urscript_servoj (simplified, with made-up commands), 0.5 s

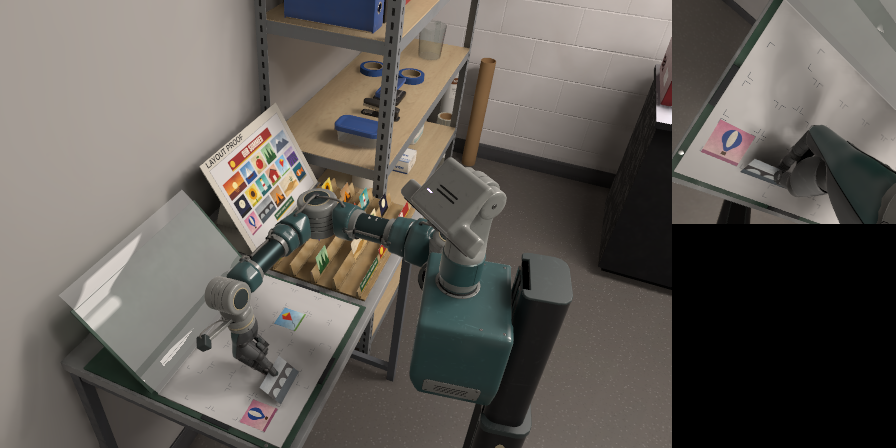R joints 84 21 -90 94 98 -96 90, 411 42 40, -77 13 -62, 58 -25 -77, 0, tips 15 41 125, 17 51 126, 7 44 67, -10 41 59, -22 40 54. Torso joints 659. Base. Camera 117 784 1084, 16 -77 -62, -97 -23 3
servoj([1.4618, 0.3709, -1.5681, 1.6471, 1.7106, -1.6672, 1.5640])
rq_move(255)
set_thumb([0.015, 0.041, 0.125])
set_index([0.017, 0.051, 0.126])
set_middle([0.007, 0.044, 0.067])
set_ring([-0.010, 0.041, 0.059])
set_little([-0.022, 0.040, 0.054])
set_torso([0.659])
set_base([0.000, 0.000, 0.0000])

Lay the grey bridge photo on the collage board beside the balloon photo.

servoj([1.4513, 0.3732, -1.5744, 1.6453, 1.6988, -1.6547, 1.5901])
set_thumb([0.016, 0.049, 0.122])
set_index([0.018, 0.045, 0.124])
set_ring([-0.010, 0.041, 0.060])
set_little([-0.021, 0.040, 0.054])
set_base([0.000, 0.000, -0.0002])
